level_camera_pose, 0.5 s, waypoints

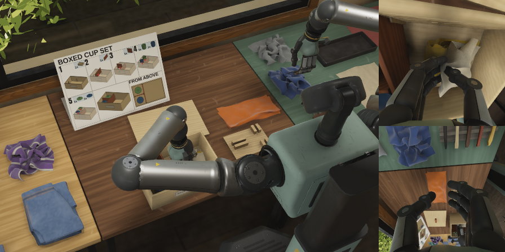R 499 1309 1360, -12 99 -6, 43 0 -90, 24, tips 0 -22 145, 23 20 146, 0 20 146, -23 20 147. L 62 1497 1014, 16 98 8, 89 -18 42, 1, tips 0 12 144, 23 2 145, 0 -6 148, -23 0 145. Base. Camera 1554, 4 78 62, 100 -5 0
R625827590488599494543500410024t500500500i500500500m500500500r500500500 L516874503516598508589482542001t500500500i500500500m500500500r500500500 B500500500

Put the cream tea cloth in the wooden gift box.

R625827590486599494543500410025t500499500i500499500m500501500 L512876502506600504590492543000t500495498i500501500m500507497 B500501500
